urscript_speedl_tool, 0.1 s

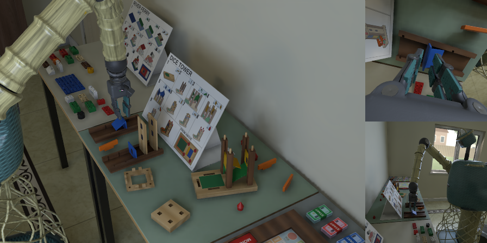R -264 1056 1545, 0 100 0, -88 1 -47, 24. Base. Camera 1140, -1 58 81, 100 2 0

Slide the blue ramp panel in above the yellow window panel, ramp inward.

speedl(in_tool([-0.001, 0.003, 0.042, 0.09, 0.03, 0.05]), a=5)
rq_move(200)
set_base([0.000, 0.000, 0.00])
